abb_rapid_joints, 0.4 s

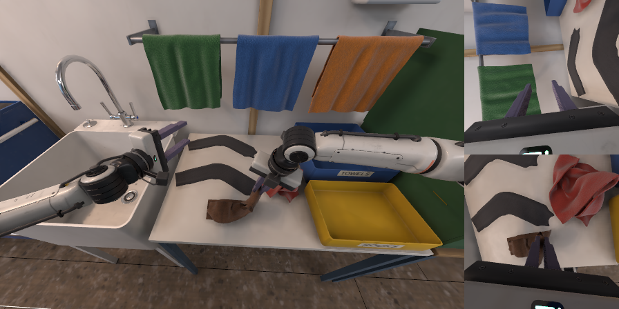R joints 82 39 -93 114 73 -72 101, 442 -91 897, 19 18 -96, -38 -89 -24, 10. L joints 47 63 -67 128 -8 -41 -7, 565 161 1046, 91 -36 -20, -21 1 -98, 54. Torso joints 389. Base. Head 0 45. Camera 151 0 1360, 71 0 -71, 0 -100 0
T_ROB_R: MoveAbsJ [82.0,39.4,-93.4,114.3,72.6,-71.8,100.8], vmax, fine, tool0;
T_ROB_R: g_MoveTo 10.1;
T_ROB_L: MoveAbsJ [47.4,63.0,-67.2,128.3,-8.2,-41.1,-7.4], vmax, fine, tool0;
T_ROB_L: g_MoveTo 54.5;
Set_torso [388.6];
Set_base [0.0,0.0,0.0];
Set_head [0.0,45.1];

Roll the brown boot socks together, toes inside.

T_ROB_R: g_MoveTo 9.3;
T_ROB_L: MoveAbsJ [35.2,56.3,-58.7,126.0,-36.7,-33.2,-37.8], vmax, fine, tool0;
Set_base [-0.1,0.0,0.0];
Set_head [0.1,45.1];
